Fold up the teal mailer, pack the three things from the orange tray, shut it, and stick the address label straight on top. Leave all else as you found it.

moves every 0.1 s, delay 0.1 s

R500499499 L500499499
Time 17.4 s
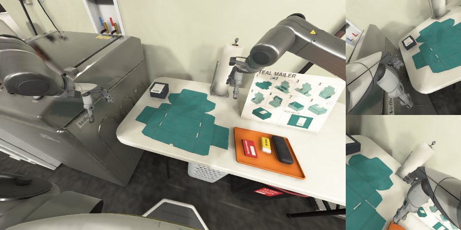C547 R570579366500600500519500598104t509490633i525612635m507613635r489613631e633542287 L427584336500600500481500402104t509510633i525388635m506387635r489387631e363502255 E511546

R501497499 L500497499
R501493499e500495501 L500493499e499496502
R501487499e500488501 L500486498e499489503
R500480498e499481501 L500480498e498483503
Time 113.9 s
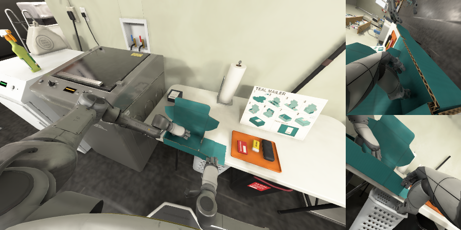C546 R548675308522583551533444576059t512513634i525588636m507589635r488613631e608638228 L515678366521591537407507535059t512487634i525412635m507412635r489411631e415582335 E511546

R501512501r500498500
R500504500r500497500
hold
Rr500498500
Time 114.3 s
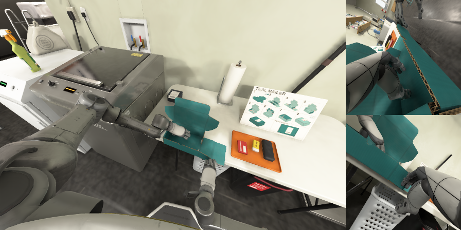C546 R548679309522583551533444576059t512513634i525588636m507589635r488611631e607638228 L515678366521591536407507535059t512487634i525412635m507412635r489411631e416582335 E511546

R501500501500499500500r500497500 Li503497501
R505499506500497500500r500497500 Lt500499501
R509499512499494500500r500497500 Li503497500
R512498518498490501500r500497500
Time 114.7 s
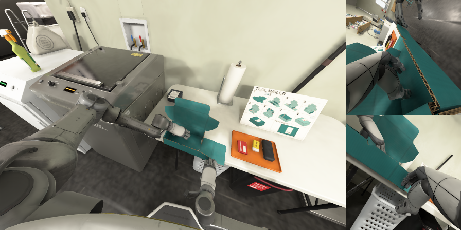C546 R549679310521583552530444577059t512513634i525588636m507589635r489608631e611636229 L515678366521591536407507535058t512487634i525412636m507412635r489411631e416582335 E511546

R513498521497486503500r500497500 Lt500499500i503497500
R511497522495485505500r500497500e535471518
R508496521493485507500e533469520
R505495520491486508500r500498500
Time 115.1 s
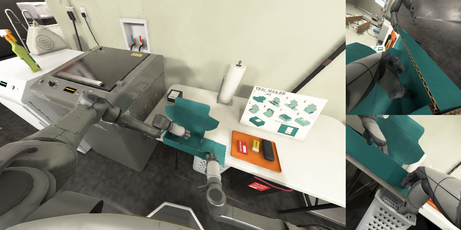C546 R553678319507587549517450585059t512513634i525588636m507588635r489604631e623625236 L515678366520591537406506535058t512486634i525412635m507412635r489411631e415582335 E511546

R501495519490487508500r500497500
R497494520488489508500i500502500r500497500
R493493520486491508500r500497500
R487492518484495506500r500497500e505481537
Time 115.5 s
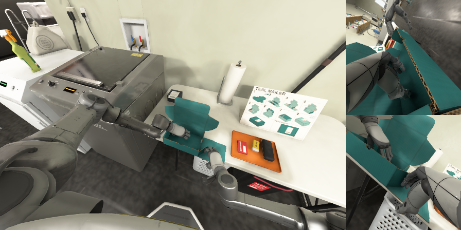C546 R552677326490593535507466594058t512513634i525587635m507589635r489600631e630616245 L515678366520591537406506535058t512487634i525412635m507412635r489411631e415582335 E511546

R481492515483498503500i500502500r500497500e496486543 Lt500499500
R476493512484502498500i500502500r500497500e485494545
R472494508486505495500e475502544 Li503496501
R470495502489508492500i501502500r500498500
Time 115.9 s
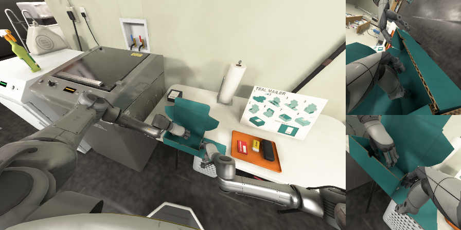C546 R544675331487598513507488599059t512513634i524588635m507589635r489597631e625613262 L515678366520591537406507535059t512487634i525412635m507412635r489411631e415582335 E511546

R470497497492510491500r500497500
R474498493495510492500r500497500
R481499493497508494500r500497500
R490500495r500497500
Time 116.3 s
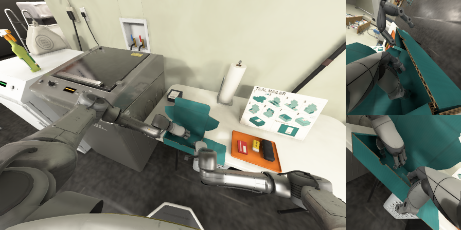C547 R534673329498600504519497598060t512513634i525590635m507589635r489594631e612620271 L515678366520591536407507535058t513486634i525412636m507412635r489411631e416582335 E511546

Ri500499500r500497500
R500500499i500498500r500497500
hold
R501500500t500497500i500501500m500502500r500501500
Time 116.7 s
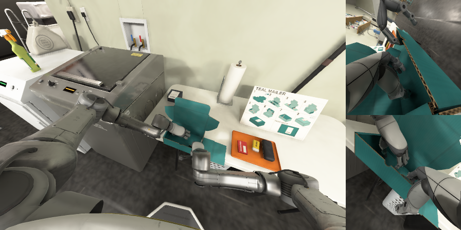C547 R532673328500600503521497598060t512513634i525590635m507589635r489590631e610620272 L515678366520591536407507535058t513486634i525412636m507412635r489411631e415582335 E511546

R508501504501497502500t499494500i500505500m500506500r500505500e512491499
R517501507502493505500t499491500i500509500m500509500r500509500 Li504497500
R525500508505490507500t498490500i500513500m500511500r500510500 Lt500501500
R527497505506489508500t498489500i500515499m500511500r500511500
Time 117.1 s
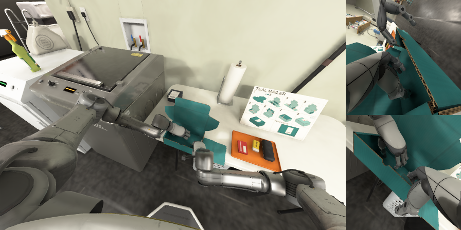C547 R536674330496600505515496599074t511506634i525597636m507596636r489597631e619616268 L515678366520591537406507535058t513486634i525411635m507412635r489411631e416582334 E511546

R519483502505492506500t498489500m500511500r500510500
R509469500503497503500t498490499i500506500m500510500r500509500e518481498
R502463498504500501500t499493499i500504500m500507500r500508500e511485504
R502468494505502500500e506492500 Li503496501
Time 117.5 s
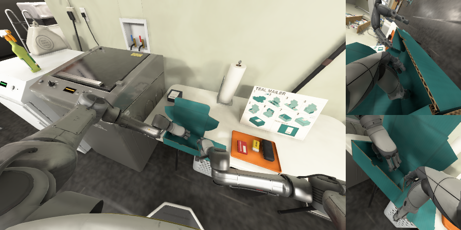C546 R542665332488599511507490599103t509492634i525612635m507610636r489610631e627608265 L515678366520591537406507535059t512487634i525412635m507412635r489411631e415582335 E511546

R504483488510505498500e501508487
R506499483515507497500e496521475
R506511479517508497500e493528467
R506516478518508497500e491527466
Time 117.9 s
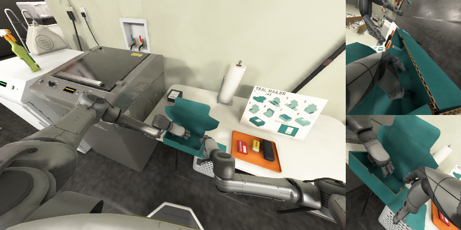C547 R544659327492596528513474596104t509490633i525613635m507612636r489613631e627614256 L515678366520591537406507535059t512487634i525412635m507412635r489411631e415582335 E511546

R506518478518508497500e490525467
R506519478518508497500e489523469
R506519478518508497500e487522472 Lt500500501
R506519478518508497500e486520475
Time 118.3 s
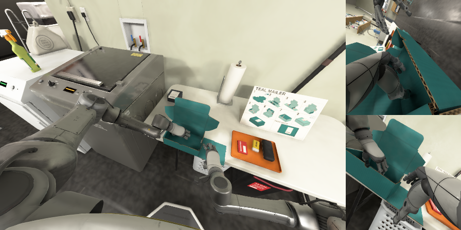C546 R547666319501586551522450584104t509490633i525613635m507612636r489613631e623624244 L515678366520591536406507535059t512487634i525412635m507412635r489411631e415582335 E511546

R506519479518508497500e484520478 Li503496501
R506519480518508497500e482519480 L499510499
R505519480518508497500e480518482
R506520480518508497500e478518485
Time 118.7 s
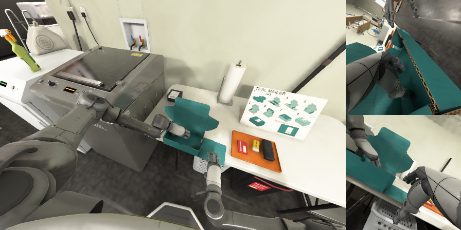C546 R550672311511569571528429565104t509490633i525613635m507612636r489613631e616631235 L515677366520591537406507535058t512487635i525412636m507412635r489411631e415582335 E511546

R508526482516508497500e476518487 Li503495501
R510532486514507498500e473519482 Lt500500499
R511539493509504498500e475516481
R512544499504502499500e479512490 Li503495500
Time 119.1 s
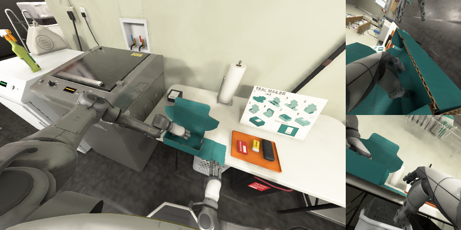C546 R554683305521551584531415543104t509490633i525613635m507612636r489613631e606639228 L515678366521591536407507535058t512487634i525412636m507412635r489411631e416582335 E511546

R513544504
R513538507
R512524512 Li503495500
R511511518
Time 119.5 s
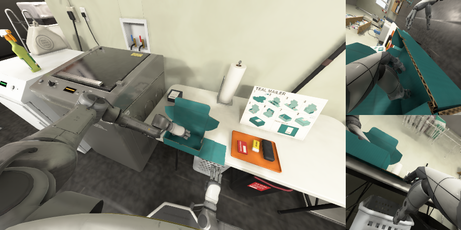C546 R559700307522548585531414541104t509490633i525613635m507612636r489613631e599642229 L515678366521591536407507535059t512487633i525412636m507412635r489411631e416582335 E511546

R510502519
R507499515 Lt500500501
R504499509
hold
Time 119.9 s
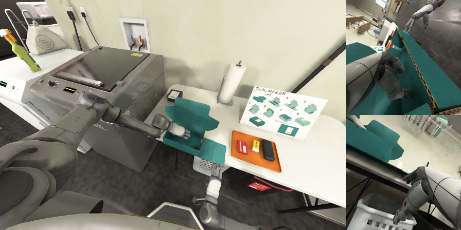C546 R563701314522549584531414541104t509490633i525613635m507612636r489613631e600641232 L515678366520591536407507535059t513487634i525412635m507412635r489411631e416582335 E511546

hold
Rm500501499
R500498500
R501491500499500500500
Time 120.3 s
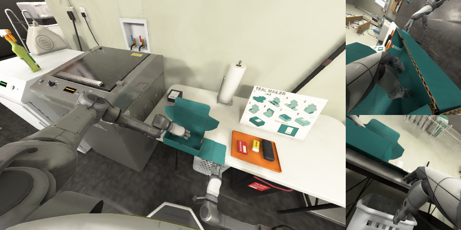C546 R563701315522549584531415542104t509490633i525613635m507612635r489613631e600641232 L515678366520591537406507535058t513486634i525412635m507412635r489411631e416582335 E511546

R502483499
R502475499498498501500 Lt500501500
R502470499497496502500m500501500e530484500
R502467499495494502500e533480501
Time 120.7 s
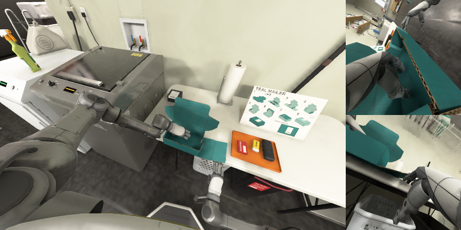C546 R564691314519553583531417546104t509490633i525613635m507612635r489613631e609637231 L515678366520591537406507535058t512486634i525412635m507412635r489411631e416582335 E511546

R502466499494493501500e532478501
R499466500494493501500m500501500e529478501
R496466501494493500500e526480503
R493467502493492499500e523480504
